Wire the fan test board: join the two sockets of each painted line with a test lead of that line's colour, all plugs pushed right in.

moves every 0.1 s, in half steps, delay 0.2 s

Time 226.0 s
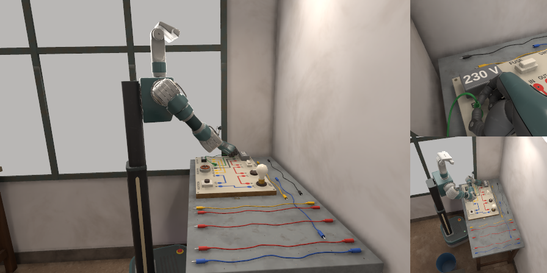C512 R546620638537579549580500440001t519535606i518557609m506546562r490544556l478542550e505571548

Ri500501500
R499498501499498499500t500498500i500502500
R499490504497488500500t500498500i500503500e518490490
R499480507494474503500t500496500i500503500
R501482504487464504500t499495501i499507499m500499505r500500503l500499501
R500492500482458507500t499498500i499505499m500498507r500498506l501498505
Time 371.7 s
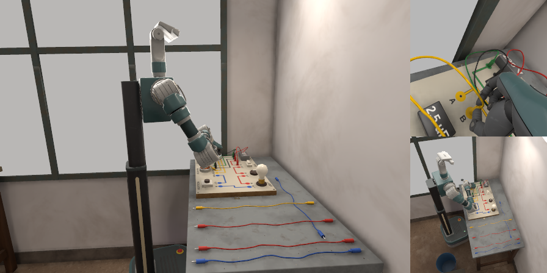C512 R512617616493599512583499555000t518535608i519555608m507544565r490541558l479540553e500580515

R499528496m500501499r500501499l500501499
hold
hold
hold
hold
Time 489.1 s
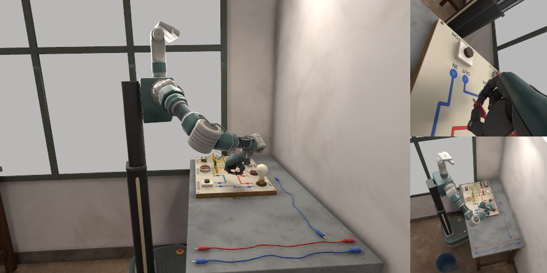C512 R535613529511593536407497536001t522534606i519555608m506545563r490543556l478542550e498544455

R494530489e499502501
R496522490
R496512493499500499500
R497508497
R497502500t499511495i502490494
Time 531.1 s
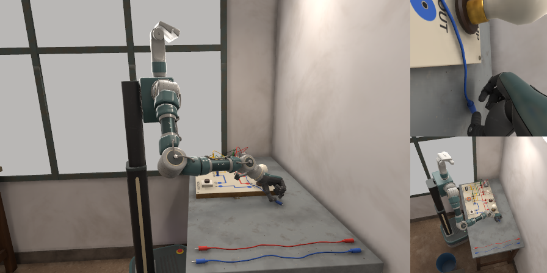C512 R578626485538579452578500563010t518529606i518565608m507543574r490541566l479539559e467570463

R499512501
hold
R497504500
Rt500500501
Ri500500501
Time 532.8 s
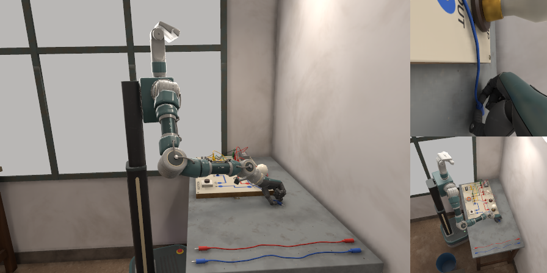C512 R578630485539579452577500563001t517534606i518557607m507543573r490541565l479539559e467571464

R497494503t500506497i501494497m500500497
R496486501t500507496i501493496m500500497r500500497l500500498
R496470501503500500500t501509496i502491496m500500497r500500497l500500498
R493456504509502503500m500500497l500500498
R483440512520504505500m500500497r500501498l500501498
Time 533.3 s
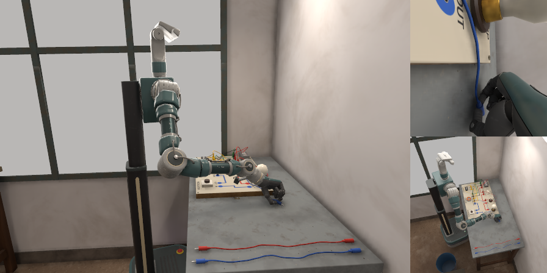C512 R578629485539579452577500563001t518535605i518557607m507543568r490541560l479540555e467571463

R472430517531508508500m500501498l500501498
R457424528543510511500t501509496i500490495m500501498r499501498
R444426538551514513500t501512495i501488493m500501499r499501499l500501499
R433432546555516518500t502514493i503486491m500501499
R424442552558518520500t502516492i503485490r500501499
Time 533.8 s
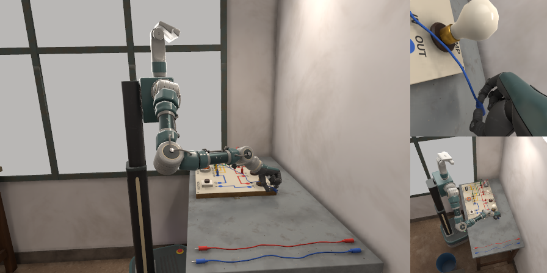C512 R573614489532589469581491558000t518535605i519557608m507544564r490542557l478541552e465563455

R417456559558520520500t503517490i504483488
R412466562557524519500t503519489i504482487
R409476565557524519500r500501500
R408486566555524520500
R408498566554526522500
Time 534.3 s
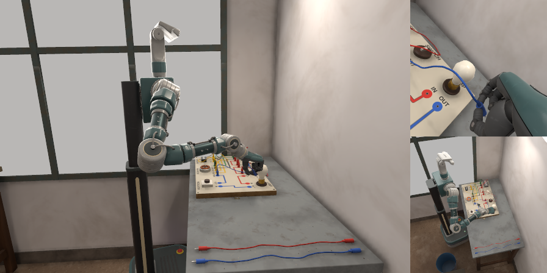C512 R552601505516598514592480535000t517536605i519556608m507545563r490543556l478542551e449561453

R408508566554526522500t503517491i504483488
R410520566553526520500t502512494i503486491m500500499r500500499l500501499
R417534562548526519500t501508496i502490494r500501499
R434546551540522516500t501507497i502491495e422498563
R452554537531516514500
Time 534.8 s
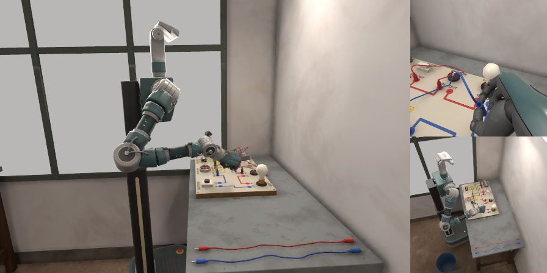C512 R528600524508582557599489503000t517536605i519557608m507545563r490543556l478542551e422566468

R472552523520510508500
R486546512509504506500
R494530506
R499518504500500500500
hold
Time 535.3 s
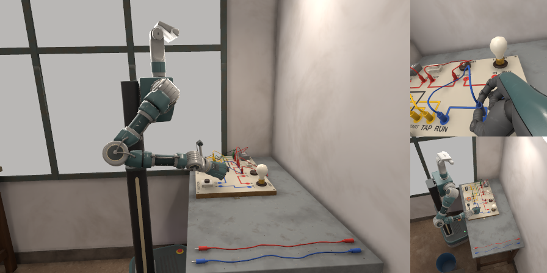C512 R516611532509566574599499488001t517535606i519556608m507545562r490544555l478543550e410565478

R501502501
hold
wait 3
R501500504
R503502503
hold
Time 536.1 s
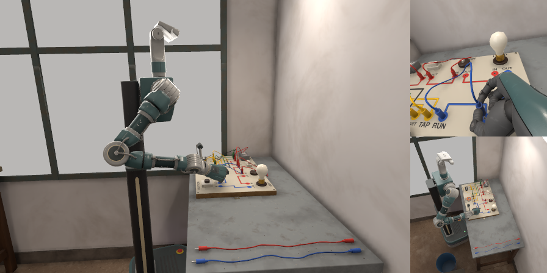C512 R516615533509566574599500488001t517535606i519556608m507545562r490544555l478543550e411566478

hold
hold
R499506504t502507498i501492495m500500501r500499501l500499501
R499512504t502506498i501493495
R501512504t502505498i501494496
R503508506t501505498l501500500
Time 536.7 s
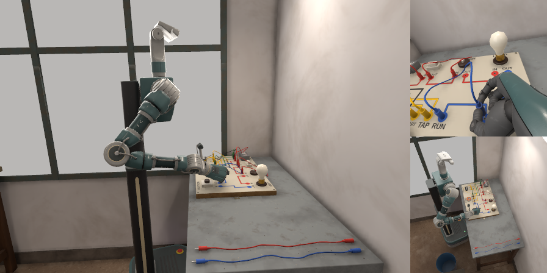C512 R516615533509566574599500488001t517535606i519556608m507545562r490544555l478542550e411566478

R503508503
R503508503t500504498i501495497
R501506501
R500504503i500495497
hold
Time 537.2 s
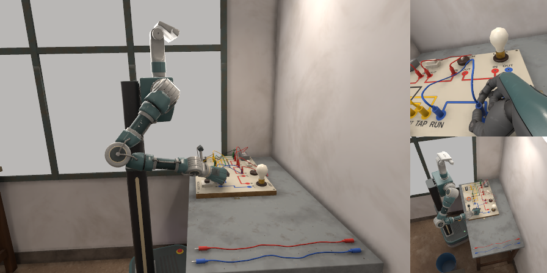C512 R516618533509566574599500488001t518534606i519556607m507545563r490543556l478542551e412567478

hold
Rt500504499
hold
R500500503499500501500
R500500503486500503500
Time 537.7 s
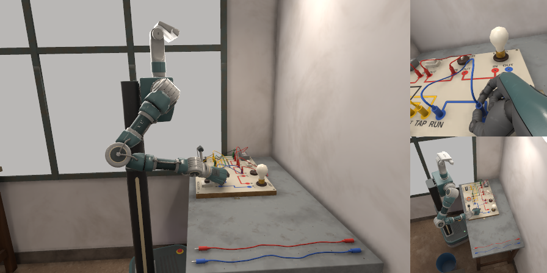C512 R516618533509566574599500488002t518534606i519557607m507545563r490543556l478542551e412567478

R500502500473500505500
R500502497466500503500e488518547
R499502496466500503500e495514531
R499502499465502505500t501505498e500512523
R500502500465502505500e507514518
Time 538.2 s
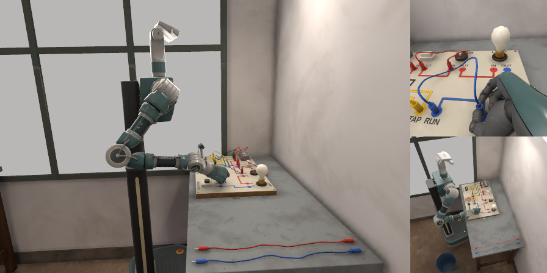C512 R516619533507577563599500488002t518534607i519557607m507545563r490543556l478542551e410570486

R501500501465500505500t500505498i501496498e510516515
R501500501468500505500e513514510
R501498501479500502500
hold
R499500501
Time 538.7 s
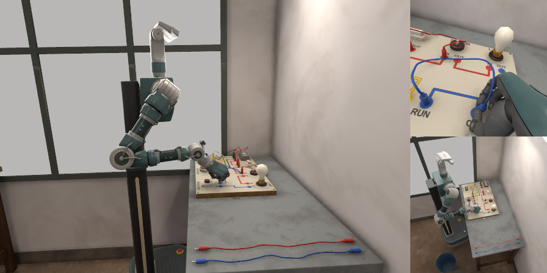C512 R516620531504593537599501488001t518535606i519556607m507545563r490543556l478542551e411574491

hold
hold
hold
R500500506e504500493
R502502510e507500487
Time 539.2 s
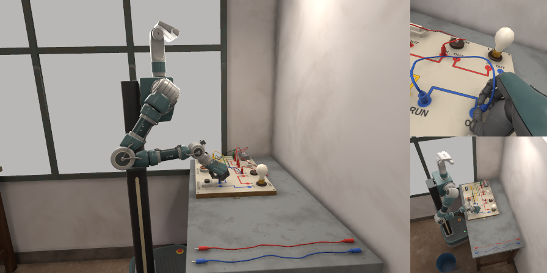C512 R516619531504594534599500488000t518535606i519556607m507545563r490543556l478542551e412574491

R502504510e508500483
R500504506e508498483
Rt500503498i500497499e504498487
R500502503t500504498i500496499
Rt501505498i501495499
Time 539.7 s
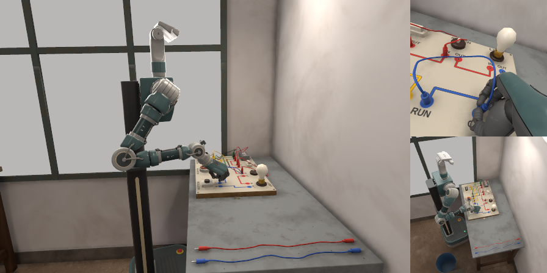C512 R516620533504594534599500488000t518537605i519554606m507545563r490543556l478542551e413574488

Rt501506498i501494498
Rt500507497i501494497
hold
R500502500t501511495i502491495m500500501
R500506500t502517490i503485490l500500501
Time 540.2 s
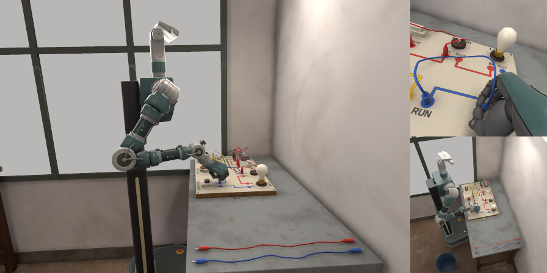C512 R516620533504594534599500488000t518538605i519552606m507545563r490543556l478542551e413574488

R500510500t503522485i505481485
R500514500i505481486e501498490
R499516499t502522485i504481486e504496484
R497518497t502522484l500500499e503496489
R497516497t503523483i505480484m500500499e499498496
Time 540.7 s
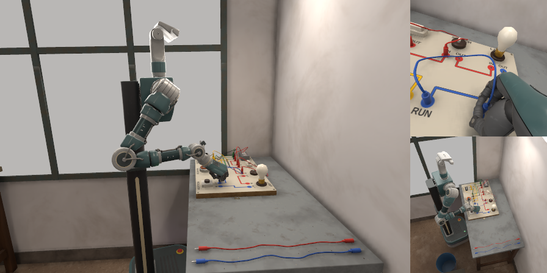C512 R516621533504594534599500488000t519540605i520550606m507545563r490543556l478542552e414574487

Re499498499
Rt503524482
Ri505480483m500500501
hold
hold
